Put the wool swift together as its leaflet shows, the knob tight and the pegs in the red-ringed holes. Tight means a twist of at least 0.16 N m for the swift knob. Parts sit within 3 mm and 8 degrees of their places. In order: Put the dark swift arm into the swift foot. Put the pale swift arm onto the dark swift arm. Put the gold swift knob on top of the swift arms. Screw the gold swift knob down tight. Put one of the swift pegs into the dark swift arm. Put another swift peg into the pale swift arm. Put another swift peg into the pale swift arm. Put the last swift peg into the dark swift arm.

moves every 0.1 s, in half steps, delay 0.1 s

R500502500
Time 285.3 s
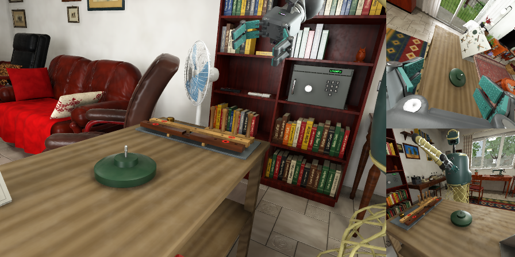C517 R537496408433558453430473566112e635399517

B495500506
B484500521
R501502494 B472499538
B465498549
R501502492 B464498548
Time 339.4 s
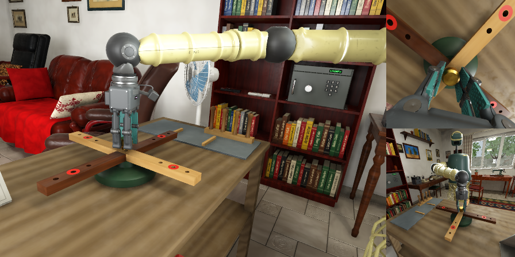C517 R459560408500600500489500401034e567491458

R500502500500584500500
R500502500500596500500
R500502500500600500500
R500502500500600500500e498502500
R500502500500600500500
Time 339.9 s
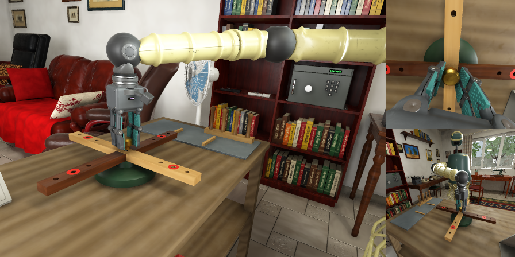C517 R459560408499600500423499436034e567491459

R500502500500602500500
R498502500500602500500
R498502500500600500500
R498502500500600500500
R498502500500602500500
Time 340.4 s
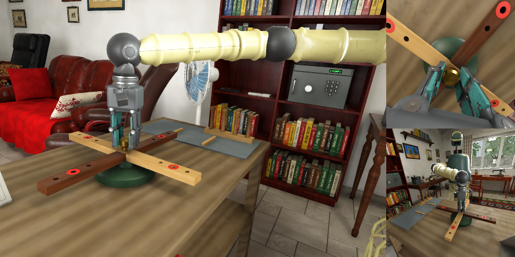C517 R459560408499600500403500525034e567491459

R498502500500602500500
R498502500500600500500
R496502500500600500500
R496502500500602500500
R496502500502602500500
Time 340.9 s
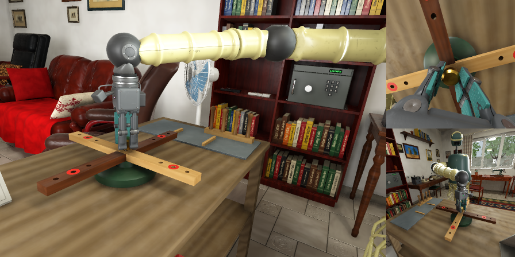C517 R459560408500600500463500593034e567490458

R498502500502600502500
R498502500502600502500
R498502502500602502500
R498502502500602500500e500500500
R498502502502602500500
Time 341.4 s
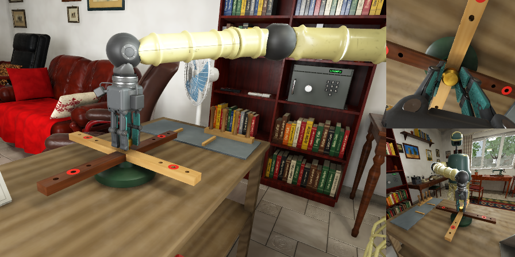C517 R459560408500600500554500584034e567489458

R498502502502602500500
R498502502502602500500
R498502502500602500500
R498502502500600500500
R498502502502590500500
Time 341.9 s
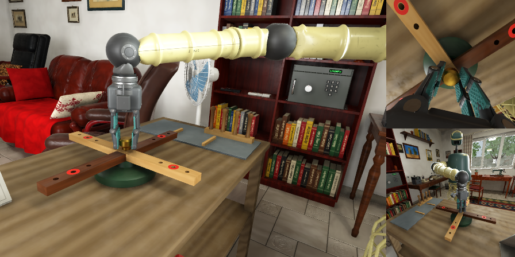C517 R459560408500600500600500504034e567489458

R498502502502578500510
R498502502500548500500
R498502502500514500500
R500502500500476500500
R502502498500444500500
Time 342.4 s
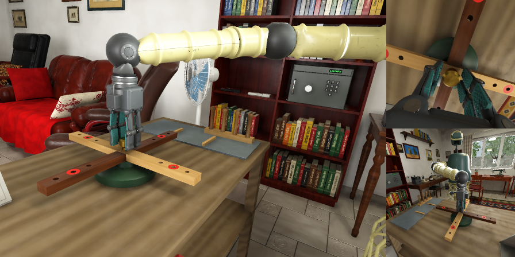C517 R458560408500600499587500451044e567489458

R500502500500420500500
R500502500500406500500
R500502500500402500500
R500502500500402500500
R500502500500400500500
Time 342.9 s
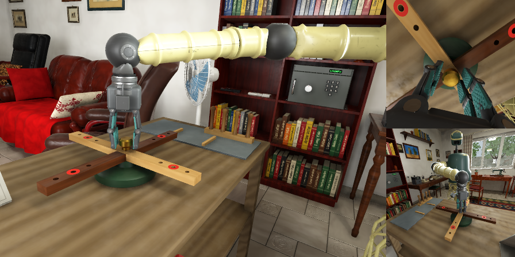C517 R458560408500600500598500522044e567489457

R502502500500400500500
R502502500500400500500
R500502500500400500500
R500502498500402500500
R500502498500402500500
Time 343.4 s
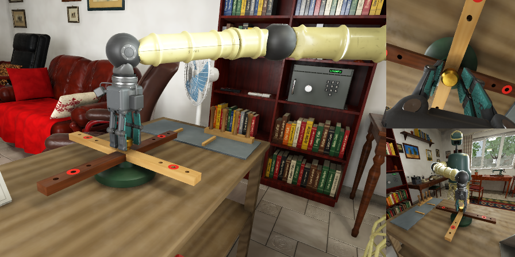C517 R459560408500600500540500592044e567490458

R500502500500400500500
R500502502498400500500
R500502500498400500500
R500502500500400500500
R500500498500400500500
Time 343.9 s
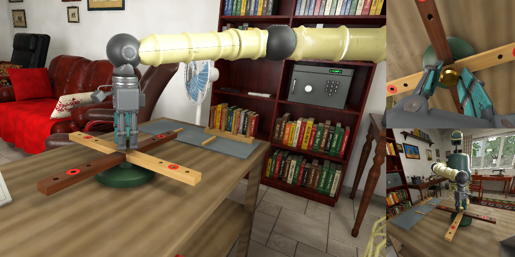C517 R459560408499600500449500586044e567490458

R500500498500400500500
R500502500500400500500e498508500
R500502500500400500500
R500502500500400500500
R500500500500400500500
